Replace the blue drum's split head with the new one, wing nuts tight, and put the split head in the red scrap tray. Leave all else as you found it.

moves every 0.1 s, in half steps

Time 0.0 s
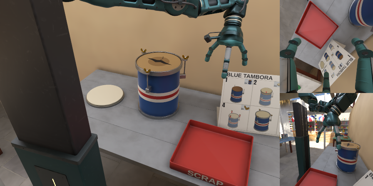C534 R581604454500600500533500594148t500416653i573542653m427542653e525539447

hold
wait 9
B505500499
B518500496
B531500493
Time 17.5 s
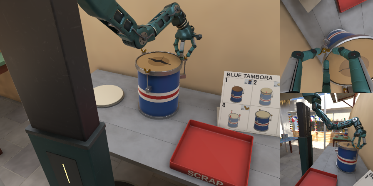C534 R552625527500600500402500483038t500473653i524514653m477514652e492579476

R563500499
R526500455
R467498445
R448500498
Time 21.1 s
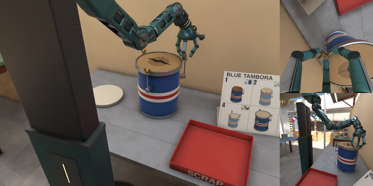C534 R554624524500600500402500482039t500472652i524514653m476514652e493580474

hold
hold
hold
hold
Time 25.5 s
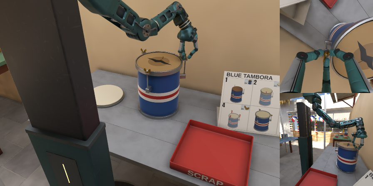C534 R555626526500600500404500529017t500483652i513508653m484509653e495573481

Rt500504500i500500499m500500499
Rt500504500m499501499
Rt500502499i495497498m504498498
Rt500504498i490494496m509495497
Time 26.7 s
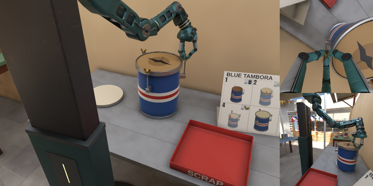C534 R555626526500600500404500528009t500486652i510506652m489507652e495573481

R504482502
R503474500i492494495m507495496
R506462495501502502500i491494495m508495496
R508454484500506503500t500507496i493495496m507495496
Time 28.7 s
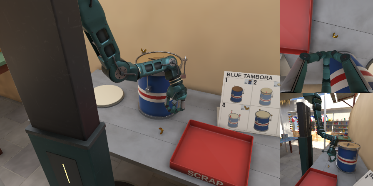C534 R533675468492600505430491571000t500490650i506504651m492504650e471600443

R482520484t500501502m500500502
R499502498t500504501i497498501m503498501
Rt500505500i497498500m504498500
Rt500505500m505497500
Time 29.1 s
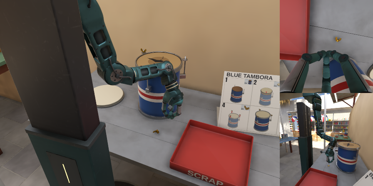C534 R530677466493600504430492571001t500491653i506504654m492505653e468601442

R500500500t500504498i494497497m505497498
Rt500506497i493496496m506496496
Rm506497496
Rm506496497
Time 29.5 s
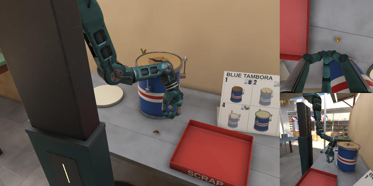C534 R530677466493600504430492571000t500492653i506504654m493504653e469601442

hold
hold
R496506495506514501500t500504498i495497497m505497497
R491514492511528501500t500497499i502501498m499501498
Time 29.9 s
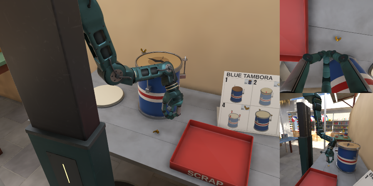C534 R530678465493599508435489575000t500492653i506504654m493504653e469601442

R486520485517544499500t500490499i509505499m492504499
R485524484521556501500t500489499i511506499m490506499
R485524484523562500500t500492500i508505500m492505500
R486522485523564500500
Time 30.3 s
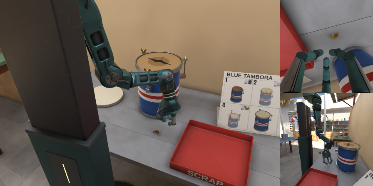C534 R527683463500597525471476593020t500481652i516509652m484509652e466601438

R489520486520564500500
R490518487518564501500
R493516488518564501500
R493516488517564499500
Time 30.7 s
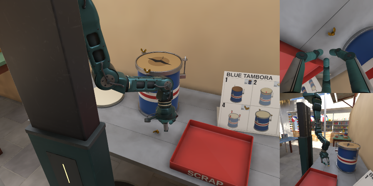C534 R526687460514592536516462591022t500481652i516509652m483510652e463602436

R494512489517564499500
R495510491517566499500
R495508491516566501500
R497508490516566501500
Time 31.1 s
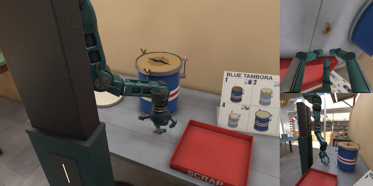C534 R525689458532588535556452568022t500481652i516509652m483510652e459602434

R497506490514564499500
R495504491514564499500
R497502492516566501500
R497502492517566502500
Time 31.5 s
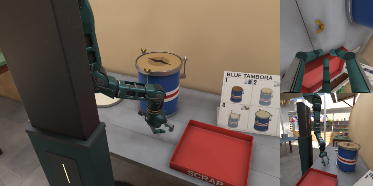C534 R525690456546585527578447534022t500481652i516509652m483510652e454603432

R496500495514566502500
R495500496514564502500
R493498498515564503500
R493498498515566503500
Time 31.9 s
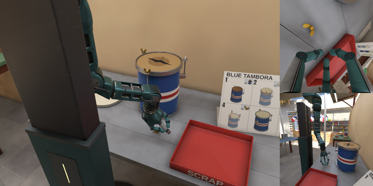C534 R524689455554584509583448482022t500481652i516509652m483510652e451603431

R493498501516566505500
R492498503516564505500
R491498505518564506500
R488500504518564506500
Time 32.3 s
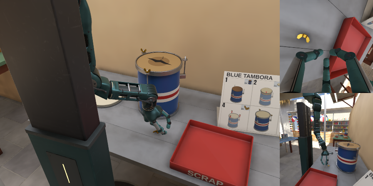C534 R522689455551586494566456439022t500481652i516509652m483510652e448602430

R488500507517564509500
R487500510519564511500
R489500511519564511500
R487502513519564511500
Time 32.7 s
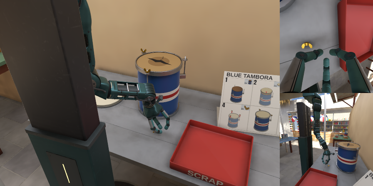C534 R519689457539591483532470410022t500481652i516509652m483510652e447602430

R488504517520564512500
R488504520521564514500
R490504520521562514500
R490506523519562515500
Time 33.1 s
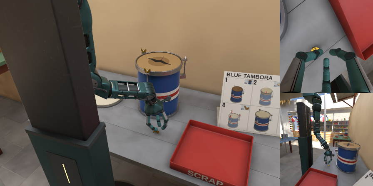C534 R516690461521596484489486402022t500481652i516509652m483510652e448602430

R491506525522560516500
R494504525522560516500
R498504524521556514500
R501504524520548512500
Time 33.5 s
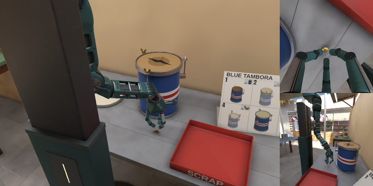C534 R515692467505600494450497413022t500481652i516509652m483510652e450602431

R502502519516536511500
R501500512511524507500
R499500506505512504500
hold
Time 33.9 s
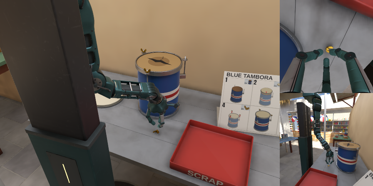C534 R515692469500600500437500422022t500481652i516509652m483510652e451603431

R500500500
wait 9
Rt500505500i496498500m504498500
hold
Rt500505500i496497500m504498500
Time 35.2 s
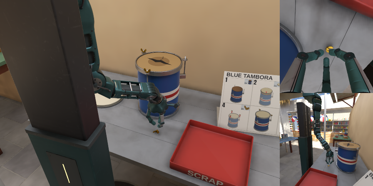C534 R515692469500600500437500422016t500484653i514508653m485508652e451603431

Rt500505500i495497500m504498500
Rt500505500m504498500
Rt500505500i495497500m504498500
Rt500505500i495497500m504498500
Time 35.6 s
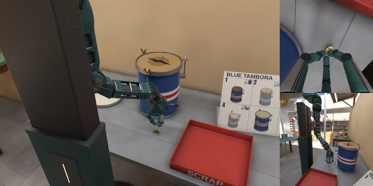C534 R515692469500600500437500422005t500490653i509505653m490506652e451603431

Rt500505500i495497500m504498500
R499510498500498500500t500504500m504497500
R499530498499494498500i496498499m505497500
R500540500499492498500t500505497i493496496m505497497
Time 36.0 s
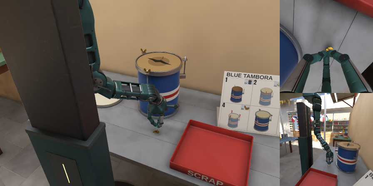C534 R515695469500600500439500421000t500492654i507504654m492504654e453603432

R501534502t500506497i492496496m505497497
R500524500i493496496
R500514500t500506497i493496496m506497497
hold
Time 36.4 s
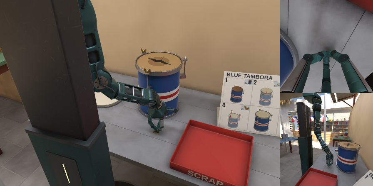C534 R515700469501600500441500420000t500493653i507504654m492504653e456602433

Ri492495496
R498504501
R501504504i493496496
R503504508
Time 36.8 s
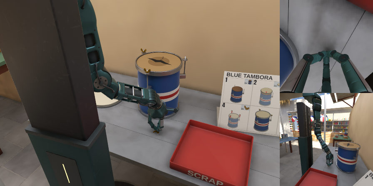C534 R515700469501600500441500420000t500493653i507504654m493504653e456602433

R506504508
R506504508
R507504509
R507504509t500505497
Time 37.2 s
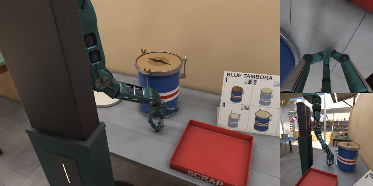C534 R516700470500600500441500419000t500493653i507504654m492505653e458602434

R506506508
R505506506
R504506505i494496497
R502506506t500505498
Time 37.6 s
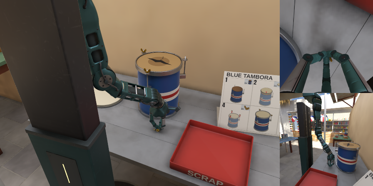C534 R517701472500600500441500420000t500493653i507504654m493504653e460602435

R503504508
R506502508i494497496
R509498511t500504497
R509490511
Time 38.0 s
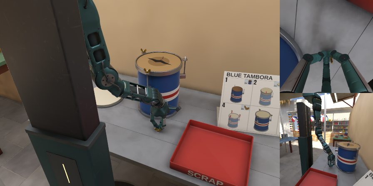C534 R518701474501600500441500420000t500493653i507504653m493504653e462602437

R509482511
R504474505t500502498i497498497m503498497
R499466498t500493500i505503499m496502499
R493466491t500484500i514508500m488507500
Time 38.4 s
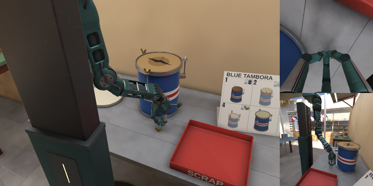C534 R519696475501600500441500419001t500491652i508504652m492504652e460602435

R484472480t500481500i516509500m486508500
R484482480t500487500
R491492489t500495500
Ri502501500
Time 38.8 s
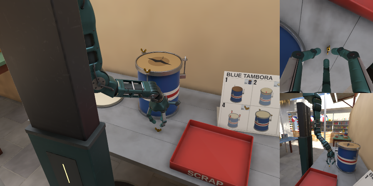C534 R517692472501600500441500420035t500473652i523513652m479512652e454603432

hold
hold
Rt500501500
Ri499499500
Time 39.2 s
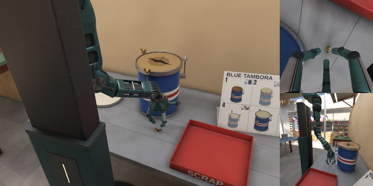C534 R517692472500600500441500420035t500474652i523513652m479512652e454603432

Rt500501500
hold
hold
R516480501503500500500t500505500i496498500m504498500
R531458501506502501500
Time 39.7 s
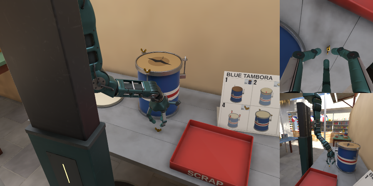C534 R518690472500600500441501420032t500476652i521512652m479512652e454603432

R548432506507502502500t500505500i496498500
R557414511506502501500t500501500i499500500m501500500
R564404516503500500500t500504499i495497498m505497498
R562404518t500502500i498499500m501499500
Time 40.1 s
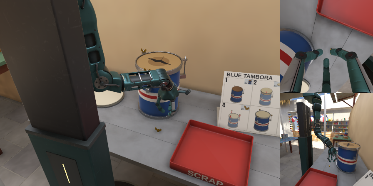C534 R529673474500600505440504420024t500480652i518510652m483510652e459602434

R562402520498500501500t500502499i497498499m502499499
R560402524t500505498i493496497m507496497
R558402529497502502500t500501500i499500500m501500500
R558404529t500503499i496498498m504498498
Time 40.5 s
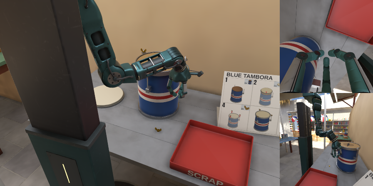C534 R542652479499600503439502420013t500485651i512507650m488507650e471600439

R559404530497504500500t500497502i504502503m496502503
R557402531497504500500i503502502m497502502
R556400530498504501500
R554402527500504500500
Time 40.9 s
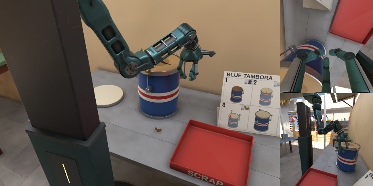C534 R554631486499600502437501422019t500482653i515509652m485509652e486594446

R547412522
R538422519500502500500
R528438513
R520456510
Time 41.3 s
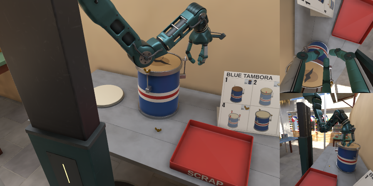C534 R563614490499600502436501423020t500482653i516509652m484509652e498587452

R511478504
hold
hold
B499500501
